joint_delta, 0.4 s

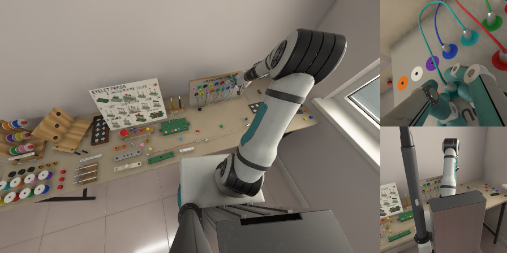R joints 25 29 105 49 25 -77, 674 -194 203, 55 10 -83, 82 15 56, 39, tips 0 28 100, 15 -5 146, 17 23 142, -15 21 145, -15 -5 147. Torso joints 709. Base. Camera 7 180 837, 48 -4 -88, -8 -100 0

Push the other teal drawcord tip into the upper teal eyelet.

R499501498496500506502t500500501i501500500m493506505r500500501l499499500 B500500500
